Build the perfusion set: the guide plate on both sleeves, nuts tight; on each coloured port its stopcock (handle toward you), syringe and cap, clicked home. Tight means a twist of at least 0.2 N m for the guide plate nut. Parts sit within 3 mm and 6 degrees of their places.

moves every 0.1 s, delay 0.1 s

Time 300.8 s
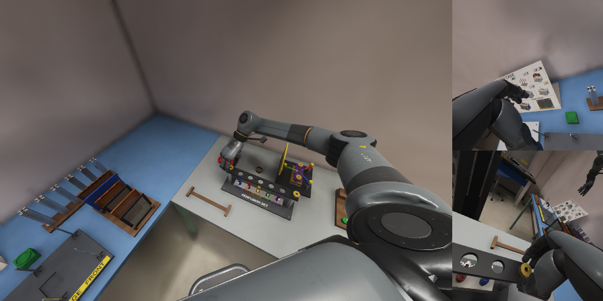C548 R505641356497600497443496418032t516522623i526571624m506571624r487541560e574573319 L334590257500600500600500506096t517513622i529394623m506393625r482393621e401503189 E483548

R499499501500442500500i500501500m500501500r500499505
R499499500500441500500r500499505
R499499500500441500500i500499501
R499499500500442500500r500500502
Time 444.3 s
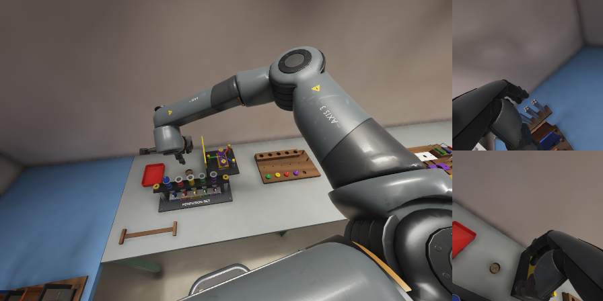C548 R459621359500600503498497600040t517518624i526575625m506575624r487540566e540532326 L335591256500600500600500506096t517513622i529394623m506393625r482393621e401503189 E483548

R551503539501509500500
R553506535501509500500
R555509531500510500500
R557512526500510500500
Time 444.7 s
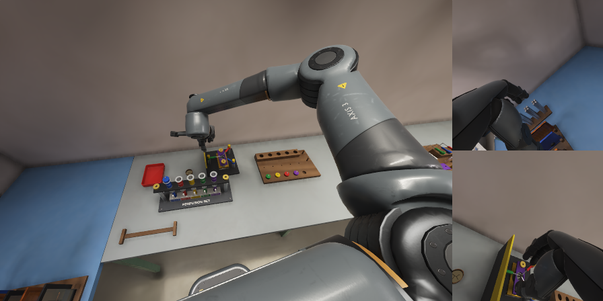C548 R481622376501600504512496599040t517518624i526575625m506575624r487540566e555532326 L335591256500600500600500506096t517513622i529394623m506393625r482393621e401503189 E483548

R559514521500510499500
R560514515500510500500
R562514510500510500500
R562512505500509500500
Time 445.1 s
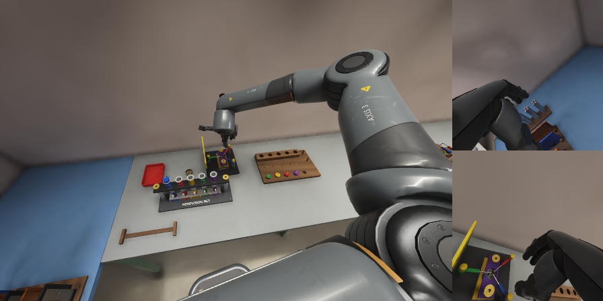C548 R507628384501600503527497596040t517518624i526575625m506575624r487540566e569533324 L335591256500600500600500506096t517513622i529394623m506393625r482393621e401503189 E483548

R563510500500509499500e532497488
R563507495501510499500e532494485
R563505490501510500500e535494481
R562506485500509500500
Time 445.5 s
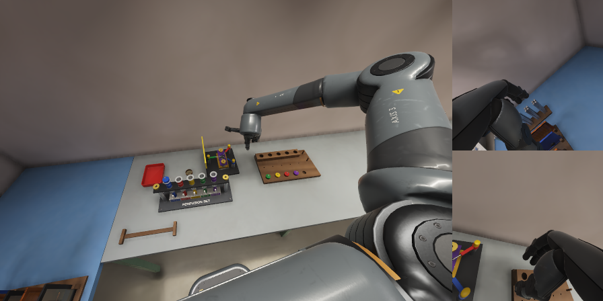C548 R534632384502600504540496592040t517518624i526575625m506575624r487540566e584532317 L335591256500600500600500506096t517513622i529394623m506393625r482393621e401503189 E483548

R560508482500508500500
R558515479500508500500
R555522477499508500500
R550529477499507499500
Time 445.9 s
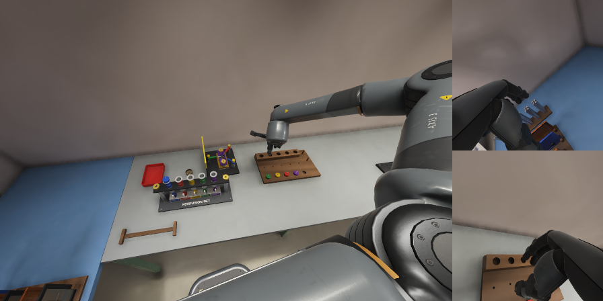C548 R560638376502600503551496586040t517518624i526575625m506575624r487540566e597532308 L334590256500600500600500506096t517513622i529394623m506393625r482393621e401503189 E483548

R544535478500506499500
R533537483500504500500
R523536488500503500500e496513507
R512530493
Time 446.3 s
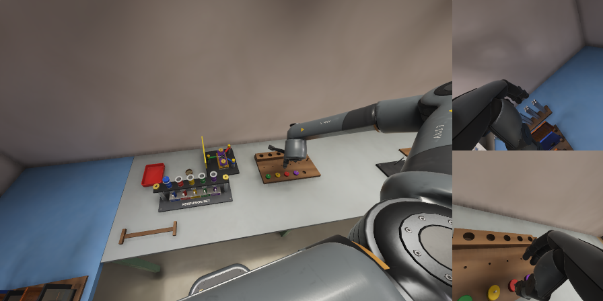C548 R577653368502600503557497582040t517518624i526575625m506575624r487540566e600537307 L334590256500600500600500506096t517513622i529394623m506393625r482393621e401503189 E483548

R505522497501501499500
R501511499
R500503500500500500500
hold
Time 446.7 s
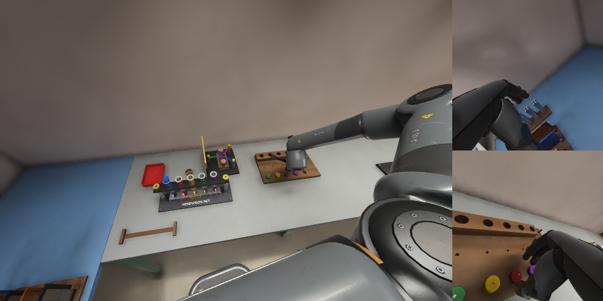C548 R580661367503600503559496581040t517518624i526575625m506575624r487540566e598540309 L335590256500600500600500506096t517513622i529394623m506393625r482393621e401503189 E483548

hold
R499504499
R499508499
R499507500
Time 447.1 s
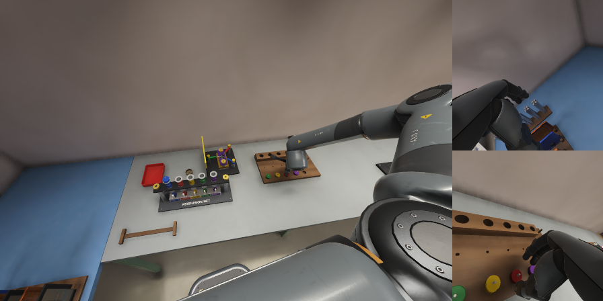C548 R579662366502600503559496581040t517518624i526575625m506575624r487540566e597542310 L334590256500600500600500506096t517513622i529394623m506393625r482393621e401503189 E483548

R500503500
R500502500
R500502499
R500506500
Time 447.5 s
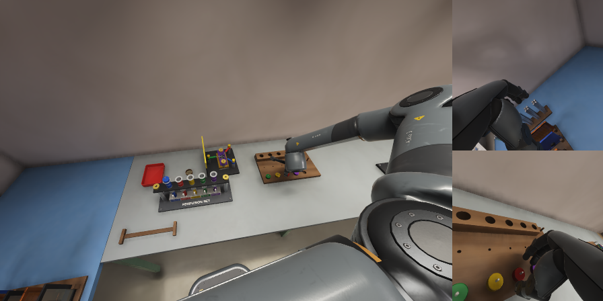C548 R579664367502600503558496581040t517518624i526575625m506575624r487540566e597542310 L334590256500600500600500506096t517513622i529394623m506393625r482393621e401503189 E483548

R500511500
R500514500
R500514500
R501509500
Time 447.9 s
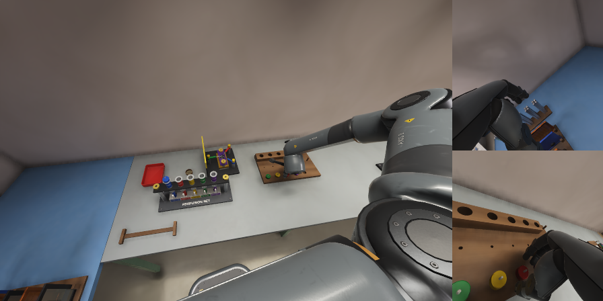C548 R579668366502600503558497581040t517518624i526575625m506575624r487540566e595546312 L335590256500600500600500506096t517513622i529394623m506393625r482393621e401503189 E483548

hold
hold
R500502499t500501500
R500503500
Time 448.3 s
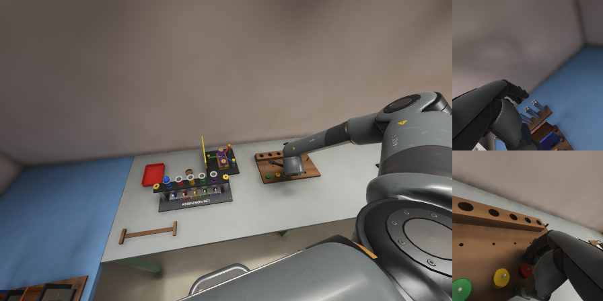C548 R579670367502600503559497581040t516518624i526575625m506575624r487540566e595547313 L335590256500600500600500506096t517513622i529394623m506393625r482393621e401503189 E483548

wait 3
R501503500t500505500i499494499m500496500
hold
Ri499494500m500496500
Rt500505500i500496500m500496500
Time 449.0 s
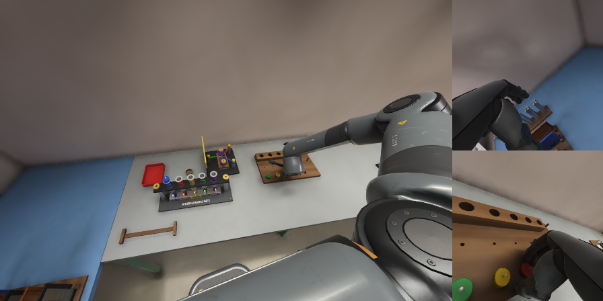C548 R579670367502600502559497581034t516519624i526569624m506571624r487540566e595547313 L335591256500600501600500506096t517513622i529394623m506393625r482393621e401503189 E483548

Rt501505500i500496500m500496500
Rt501506500i500495500m500496500
Rt501507499i500496500m500496500
Rt501508499i500501500m500496500
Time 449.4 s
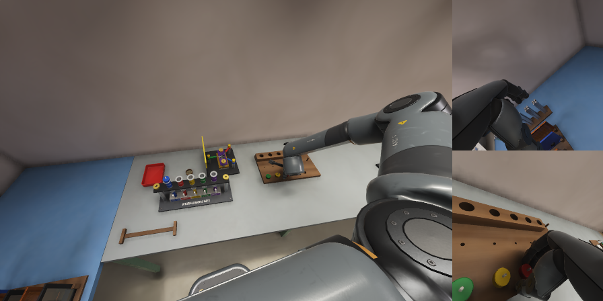C548 R579670367502600503559497581028t516522624i525565625m506567624r487540566e595547313 L335590256500600500600500506096t517513622i529394623m506393625r482393621e401503189 E483548

Rt500507500m500501500
hold
Rt500506500
Rt500508499
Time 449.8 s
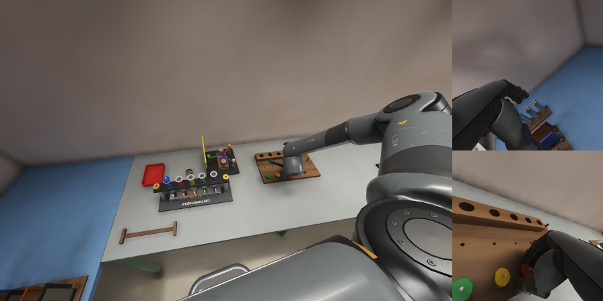C548 R579670367502600503559497581026t516525624i525567625m506568625r487540566e595547313 L335591256500600501600500506096t517513622i529394623m506393625r482393621e401503189 E483548

Rt500508499
Rt501508499
Rt501507500
hold
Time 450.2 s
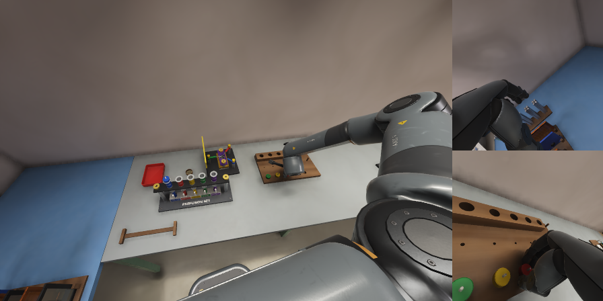C548 R579670367502600503558497581022t516529624i525567625m506568625r487540566e595547313 L335590256500600501600500506096t517513622i529394623m506393625r482393621e401503189 E483548

Rt501507499
Rt502514496i500494499m500494499r500500499
Rt503525491i499488497m500488496r500500497
Rt504533485i499483494m500484493
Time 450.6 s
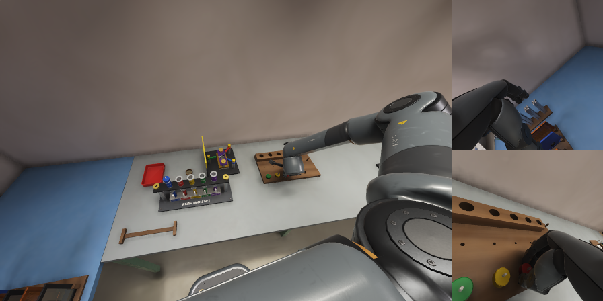C548 R579670367502600503559497581017t516532624i525565625m506567625r487540565e595547313 L335590256500600500600500506096t517513622i529394623m506393625r482393621e401503189 E483548

R501497500r500500497
R500485501t505532485i499483494m500483493r500500497
R496469502t505532486r500500497
R491455502500499500500r500500497
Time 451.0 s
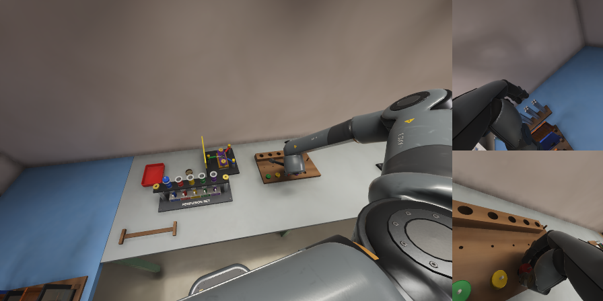C548 R578663367502600503559496581016t516533623i525565624m506567624r487540561e597542310 L334590256500600500600500506096t517513622i529394623m506393625r482393621e401503188 E483548

R481449503500497500500
R470448506500495500500r500501497e506474488
R460451508500494500500
R451458509499492500500
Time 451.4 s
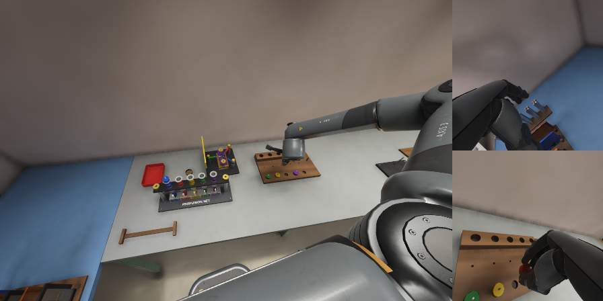C548 R567641369502600504553496585016t516533623i525565624m506567624r487541558e600532305 L334590256500600500600500506096t517513622i529394623m506393625r482393621e401503189 E483548

R444469508499491500500r500501499
R439479506500490500500
R436488503500489500500e470496524
R435495499500489500500e464499526
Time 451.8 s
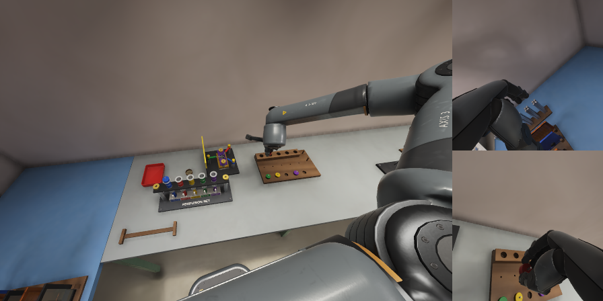C548 R545631371502600504542496591016t516533623i525565624m506567624r487542557e595529309 L334590256500600500600500506096t517513622i529394623m506393625r482393621e401503189 E483548

R434497496500489501500e462501524
R434498493500489501500
R436497489500489501500
R437496485500489500500
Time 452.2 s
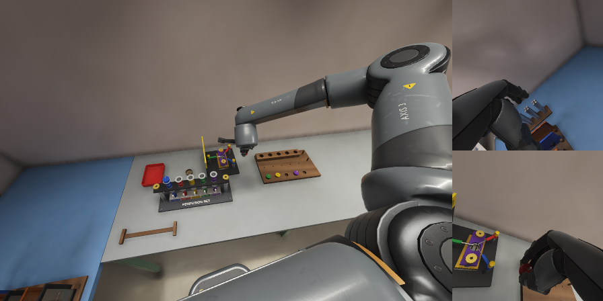C548 R513630368501600504524496597016t516533623i525565624m506567624r487542557e575530321 L335591256500600500600500506096t517513622i529394623m506393625r482393621e401503189 E483548

R437495482500489500500
R438495478500488501500
R440495475500489501500
R441495472500489500500
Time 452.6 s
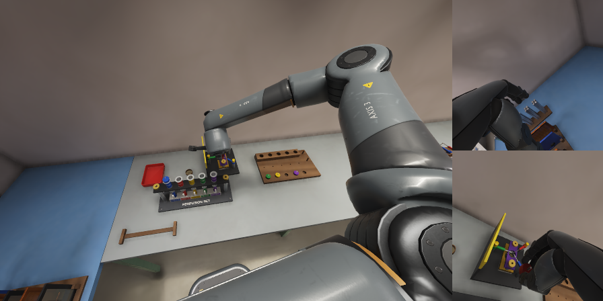C548 R486627358500600504508496600016t516533623i525565624m506567624r487542557e558531326 L335591256500600500600500506096t517513622i529394623m506393625r482393621e401503189 E483548

R442495469500489500500e455500502
R444496466500489501500e456500499
R449497465500490501500e461505498
R455498467500491501500
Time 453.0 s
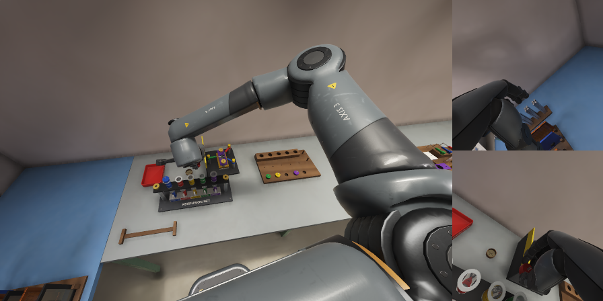C548 R462626344500600504492496600016t516533623i525565624m506567624r487542557e540532326 L335590256500600500600500506096t517513622i529394623m506393625r482393621e401503189 E483548

R464499473500493501500
R474500479500495500500
R485500487500497500500
R494499494500498501500
